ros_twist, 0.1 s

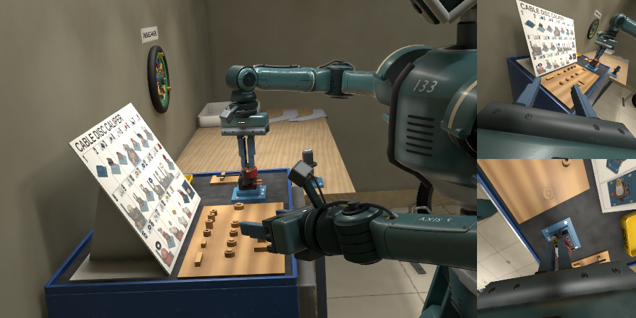R 415 -381 98, 0 0 -100, 96 -28 0, 8. L 396 146 144, 55 -81 -20, -83 -56 0, 60. Base. Camera 419 954 466, 1 -97 -26, -100 1 -8

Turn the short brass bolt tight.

right_twist: {linear: {x: 0.000, y: 0.000, z: 0.000}, angular: {x: 0.00, y: 0.02, z: -0.31}}
right_gripper: {position: 0.000}
left_twist: {linear: {x: 0.000, y: 0.000, z: 0.000}, angular: {x: 0.00, y: 0.00, z: 0.00}}
left_gripper: {position: 0.060}
cmd_vel: {linear: {x: 0.000, y: 0.000}, angular: {z: 0.00}}
